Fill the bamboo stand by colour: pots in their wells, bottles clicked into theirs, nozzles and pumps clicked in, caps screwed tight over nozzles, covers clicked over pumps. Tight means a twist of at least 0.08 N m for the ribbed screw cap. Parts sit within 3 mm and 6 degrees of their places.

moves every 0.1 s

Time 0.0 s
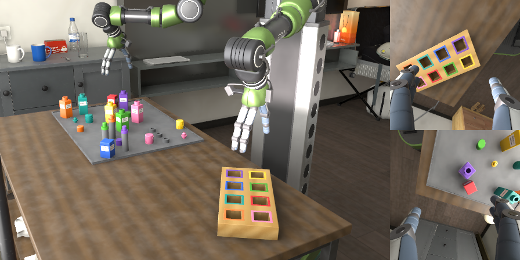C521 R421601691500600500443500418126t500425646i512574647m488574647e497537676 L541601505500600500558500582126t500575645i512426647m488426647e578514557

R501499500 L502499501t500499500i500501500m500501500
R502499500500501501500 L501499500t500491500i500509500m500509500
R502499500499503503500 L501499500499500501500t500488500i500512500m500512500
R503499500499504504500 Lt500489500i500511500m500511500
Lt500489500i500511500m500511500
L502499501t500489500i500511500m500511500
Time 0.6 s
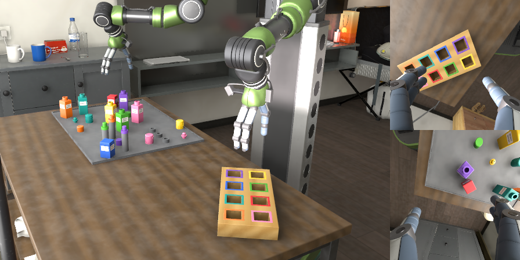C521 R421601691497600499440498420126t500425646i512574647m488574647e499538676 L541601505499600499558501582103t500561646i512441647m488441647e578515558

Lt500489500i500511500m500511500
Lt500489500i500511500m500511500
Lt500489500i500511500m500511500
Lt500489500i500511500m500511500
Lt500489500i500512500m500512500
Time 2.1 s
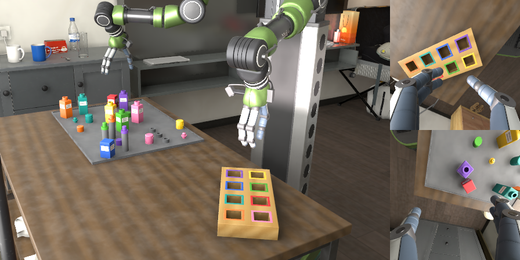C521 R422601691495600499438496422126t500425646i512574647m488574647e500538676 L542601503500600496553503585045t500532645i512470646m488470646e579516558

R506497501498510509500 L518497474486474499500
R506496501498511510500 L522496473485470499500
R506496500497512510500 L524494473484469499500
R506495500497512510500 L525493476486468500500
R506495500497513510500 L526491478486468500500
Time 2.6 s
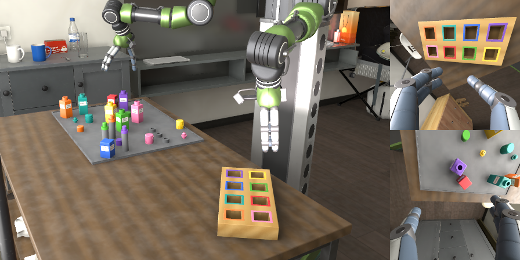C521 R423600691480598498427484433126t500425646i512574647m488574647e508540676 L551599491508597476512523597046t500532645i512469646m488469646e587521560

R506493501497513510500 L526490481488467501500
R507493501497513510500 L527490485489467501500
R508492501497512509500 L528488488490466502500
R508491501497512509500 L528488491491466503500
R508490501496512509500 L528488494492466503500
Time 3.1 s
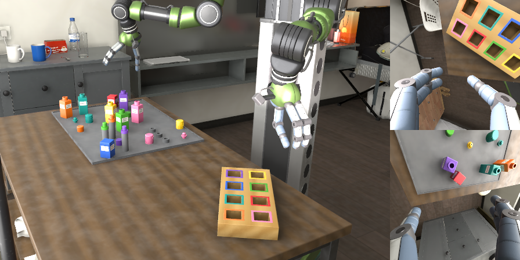C521 R426597691466594499419470449126t500425646i512574647m488574647e516541676 L563595484521592468464538585046t500532645i512469646m488469646e594526564

R509490501496513509500 L526488496493466504500
R509490501496513508500 L525487499494466505500
R509489501496513508500 L524486501495466506500
R509488501496513508500 L523486504496466506500
R510488501496513507500 L522486506497466507500
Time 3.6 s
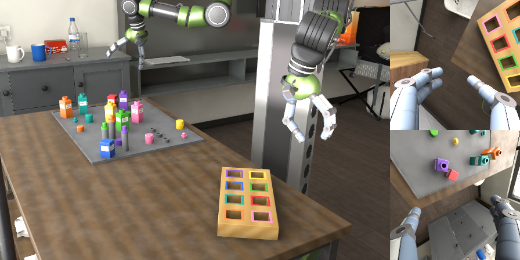C521 R429592691454589501416457468126t500425646i512574647m488574647e525542675 L574589483530592474424540552046t500532645i512469646m488469646e601531570

R511487501496513507500 L520486508498466508500
R511487501496513507500 L518486509498466509500
R512486501495513507500 L516485511499466510500
R512486500495513507500 L514484512500467511500
R512485500495513507500 L512483513500468512500
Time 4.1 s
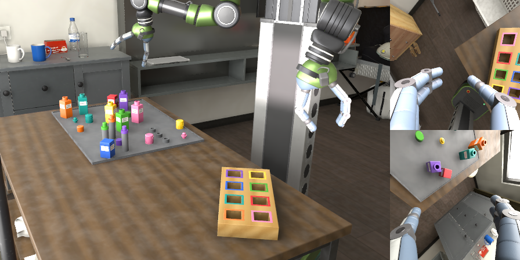C521 R433586691445584506416446489126t500425646i512574647m488574647e534542674 L581583487527595487404528505046t500532645i512469646m488469646e606535576

R512485500495513507500 L509482513501468513500
R513484500495512506500 L507482515502469514500
R513485501495512506500 L505480514502470515500
R512486501495511505500 L503482513502475514500
R510489500496509504500 L502484511502480512500
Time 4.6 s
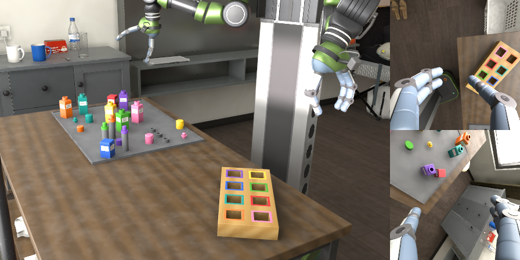C521 R439579691439579511422438508126t500425646i512574647m488574647e542540672 L584575493509600498408508461046t500532645i512469646m488469646e611538584

R506492500497506503500 L501489508502486508500
R504495500 L501493505501491505500
R502497501499502501500 L500496503
L500497501500498501500
L500499501
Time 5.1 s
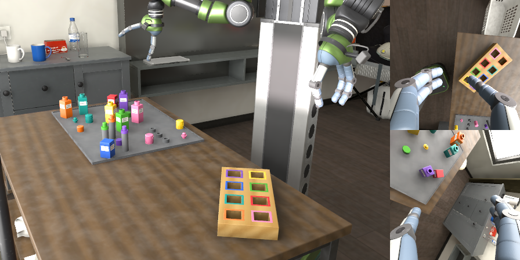C521 R440577691438577512424437515126t500425646i512574647m488574647e545540671 L583572495501600501414501449046t500532645i512469646m488469646e612538586

hold
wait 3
R500500501
L501498502
hold
R500500501
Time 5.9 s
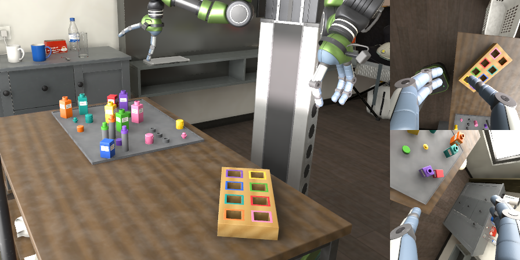C521 R440577691438577512424437515126t500425646i512574647m488574647e544540671 L584572496501600501414501449046t500532645i512469646m488469646e612538586

hold
L500500501
hold
B500499497
B502498489
R500500502 B504496478
B505494466
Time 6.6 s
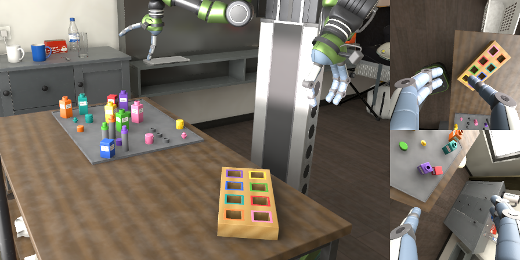C521 R441577696438577514425436517126t500425646i512574647m488574647e544540672 L578572495501600501413501451046t500532645i512469646m488469646e609538585

B507491455
B508489446
B510488438
B510487431
B511486425
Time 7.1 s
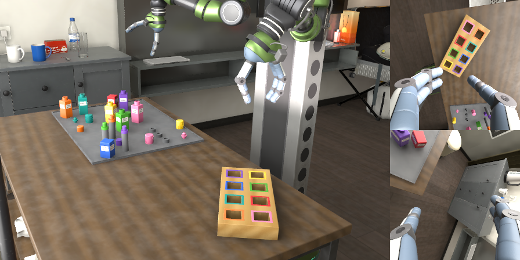C521 R443577724442577526430437532126t500425646i512574647m488574647e540540680 L537572500501600501405501470046t500532645i512469646m488469646e586538582

R501500501 B511485421
B512484419
B512484418
B512484419
B511485422
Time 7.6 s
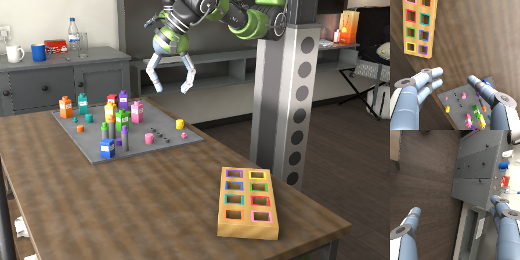C521 R458577762452577542442437551126t500425646i512574647m488574647e538540692 L483572520502600500400502499046t500532645i512469646m488469646e553538584

B510486427
B510487434
B509489441
B508491450
B506493459
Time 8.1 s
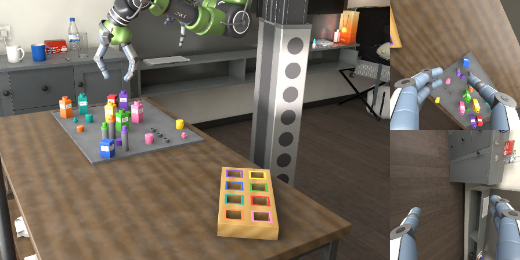C521 R477577788463577552455437563126t500425646i512574647m488574647e538540702 L445572548502600500402502522046t500532645i512469646m488469646e529538593

B504494470
B503496482
B501498493
hold
hold
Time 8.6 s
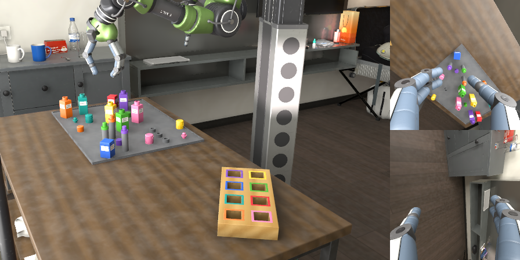C521 R483577795467577554459437566126t500425646i512574647m488574647e539540704 L437572556502600499404502528046t500532645i512469646m488469646e523538597

hold
hold
hold
hold
hold
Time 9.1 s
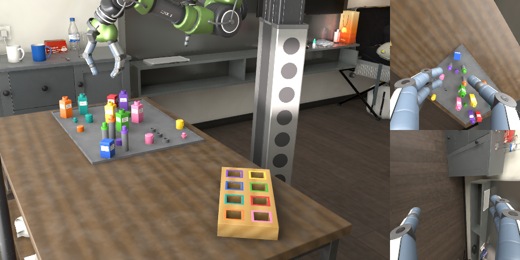C521 R483577794467577554459437566126t500425646i512574647m488574647e539540704 L437572556501600500404501528046t500532645i512469646m488469646e523538597

hold
hold
R501502500 L501501500
R501507500e500507500 L501506500e499507500
R501514500e500515500 L501514500e499515500
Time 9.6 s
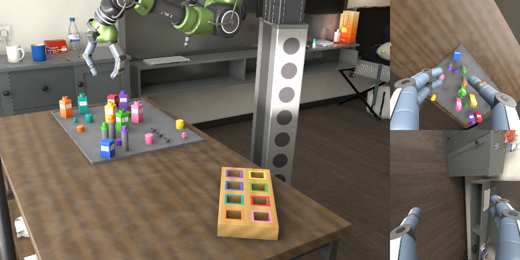C521 R483579794467577554459437566126t500425646i512574647m488574647e539540704 L437573556501600500404501528046t500532645i512469646m488469646e523539597

R501522500e500523500 L501522501e500523500
R501528501e500525500 L501528501e500526500
R501531501e500526500 L501531501e501526501
R501529500e500525500 L501529500e500526500
R501526500e500525500 L501526500e500525500
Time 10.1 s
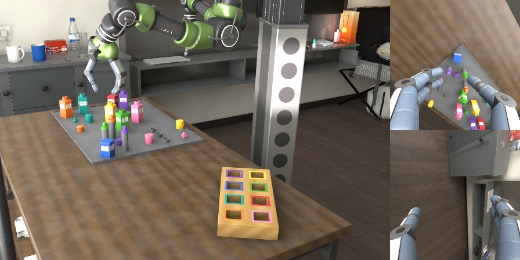C521 R483591794467577554459437566126t500425646i512574647m488574647e539551704 L437586556501600500404502528046t500532645i512469646m488469646e523549597

R501525500e500525500 L501524500e500525500
R501525500e500525500 L501524500e500525500
R501525500e500525500 L501524500e500525500
R501524500e500525500 L501523500e499525500
R501523500e500525501 L501523500e499525500
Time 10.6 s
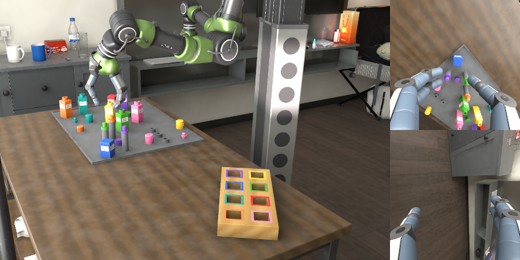C521 R483602794467577554459437566126t500425646i512574647m488574647e539562704 L437597556501600500404501528046t500532645i512469646m488469646e523560597

R501524500e500525501 L501523501e500525500
R501524501e500525501 L501524501e500525500
R501522501e500525501 L501522501e499525500
R501517501e499525502 L501517500e498524499
R501510500 L501509500
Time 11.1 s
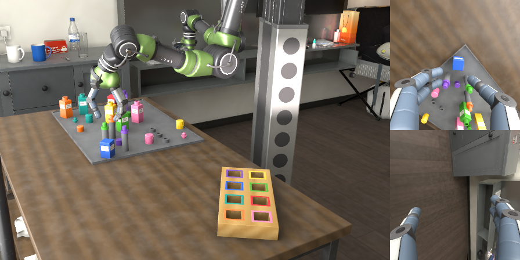C521 R483612794467577554459437566126t500425646i512574647m488574647e539573704 L437606556501600500404501528046t500532645i512469646m488469646e523572597

hold
hold
hold
hold
hold
L499511501
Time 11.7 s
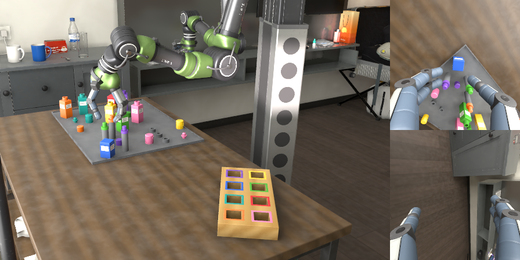C521 R483612794467577554459437566126t500425646i512574647m488574647e539575704 L437606556501600500404501528046t500532645i512469646m488469646e523573597

L497522501
L496532502
L496533502
L497528502
L499519501500499501500
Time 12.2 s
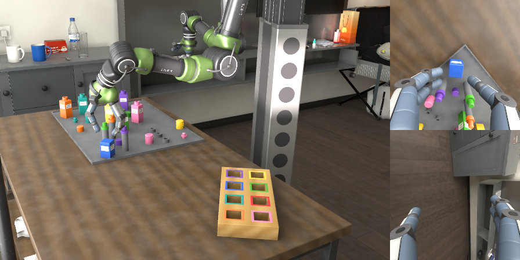C521 R483612794467577554459437566126t500425646i512574647m488574647e539575704 L435618557502600500404502528046t500532645i512469646m488469646e523573598

L500510500
L501503500
hold
hold
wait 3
L501505501
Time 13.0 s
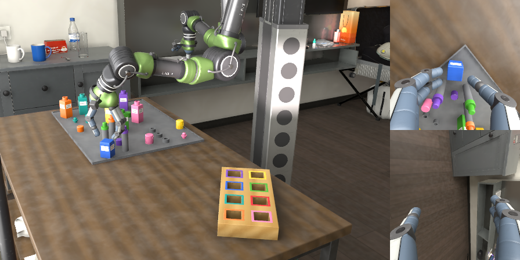C521 R483612794467577554459437566126t500425646i512574647m488574647e539575704 L435621557501600500404501527046t500532645i512469646m488469646e524574598

L501510501500501500500
L501516501
L501517500
L501515500
L501511500
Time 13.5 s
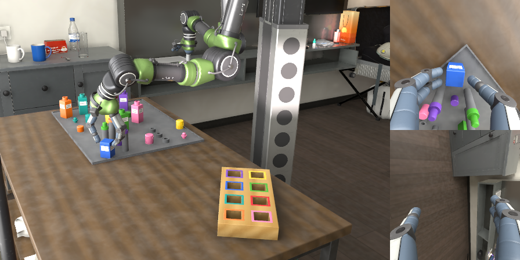C521 R483612794467577554459437566126t500425646i512574647m488574647e539575704 L435627557501600500404501528046t500532645i512469646m488469646e524574598

L501506500
hold
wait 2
Lt500495500i500505500m500505500
hold
Lt500495500i500505500m500505500
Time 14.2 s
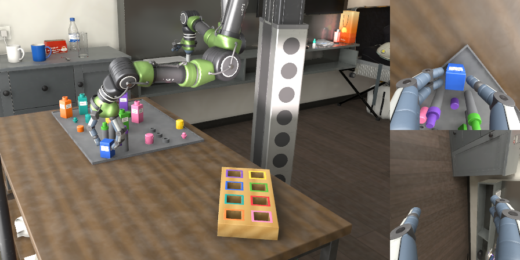C521 R483612794467577554459437566126t500425646i512574647m488574647e539575704 L435629557501600500404501528039t500529645i512472646m488472646e524574598

Lt500495500i500505500m500505500
Lt500495500i500505500m500505500
Lt500495500i500505500m500505500
Lt500499500i500501500m500501500
Lt500495498i500503499m500503499
Lt500491497i500506498m500506498
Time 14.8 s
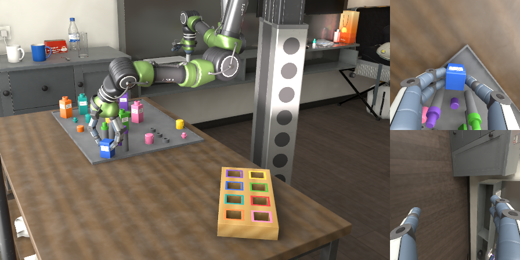C521 R483612794467577554459437566126t500425646i512574647m488574647e539575704 L435629557501600500404501528031t500525646i512476647m488476647e524574598

Lt500489496i500508497m500508497
L502493500
L505480498t500490497i500509498m500508498
L517469490500499500500m500509498
L536466478500497500500
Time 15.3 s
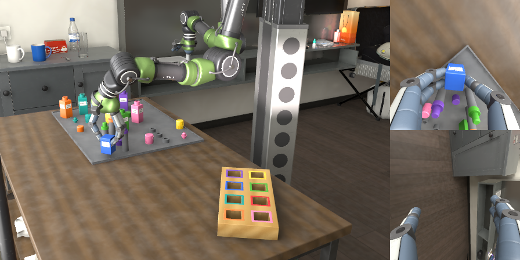C521 R483612794467577554459437566126t500425646i512574647m488574647e539575704 L436623556501600500404501528029t500523645i512477646m488477646e525574598

L554472468500496500500
L566483461500496500500
L570491458500496500500
L572495457500496499500
L572496457500496499500
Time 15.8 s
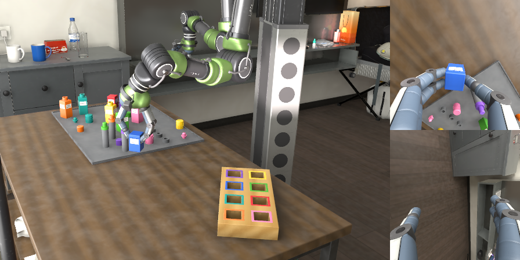C521 R483612794467577554459437566126t500425646i512574647m488574647e539575704 L463616539500600500402500522029t500523645i512477647m488477646e535576600

L572496456500496499500
L573496456500495499500
L573496456500495499500
L573496457499496499500
L573497456499496499500
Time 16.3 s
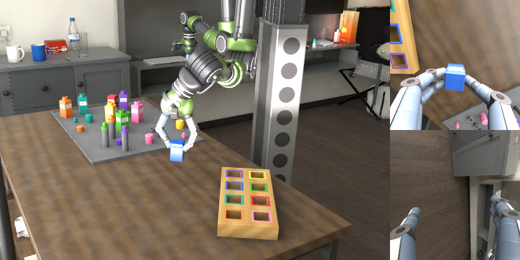C521 R483612794467577554459437566126t500425646i512574647m488574647e539575704 L495614520500600500401500515029t500523645i512477647m488477646e539576597

L572497456499496499500
L572497456500496500500
L565501460500496500500
L555508467500496499500
L538513478
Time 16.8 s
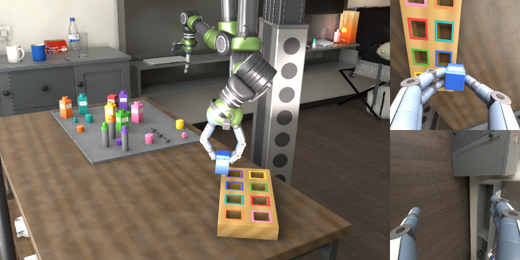C521 R483612794466577554459436566126t500425646i512574647m488574647e539575704 L524614502500600500400500509029t500523645i512477647m488477646e543573586

L522514488
L509510495
L503506499
hold
hold
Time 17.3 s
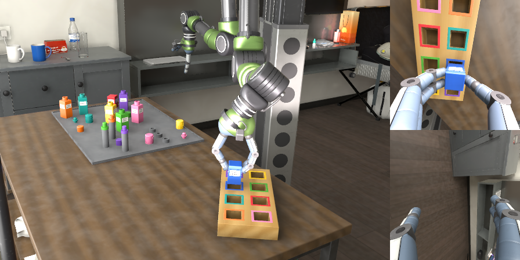C521 R483612794467577554459436566126t500425646i512574647m488574647e539575704 L530619499501600500400501508029t500523645i512477647m488477646e545573583

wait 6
L500499501
hold
hold
L500501501
L500503500499499500500
L500505500
